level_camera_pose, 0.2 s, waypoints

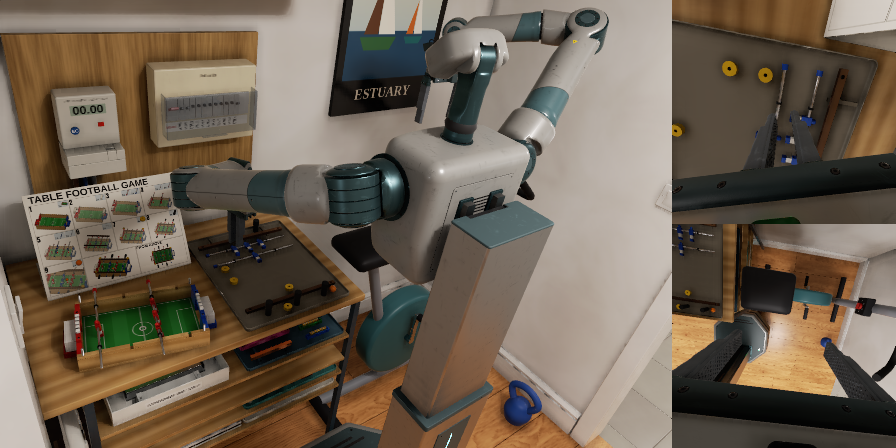R 387 527 1529, 0 100 0, 82 0 57, 128. L -199 979 1372, 1 100 0, -80 1 60, 22. Base. Camera 1903, 7 53 84, 99 -14 0
R597632632500600500582500557128 L450745593501600500420501560022 B500500500

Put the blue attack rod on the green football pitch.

L460750610500600500435500576022
